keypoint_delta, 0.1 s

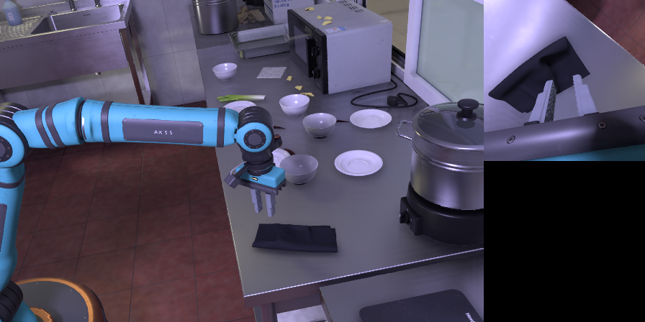R -34 708 912, 0 100 0, -82 0 57, 26. Camera 800, -7 52 85, 99 13 0

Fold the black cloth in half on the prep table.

R503512506502499497502500499
